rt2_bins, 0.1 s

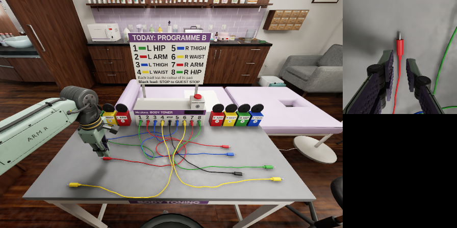R 554 271 69, 0 3 -100, 100 -2 0, 18. Base. Head 0 39. Camera 241 0 512, 78 0 -63, 0 -100 0

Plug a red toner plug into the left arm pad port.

0 128 128 118 128 128 128 218 128 128 128 128 128
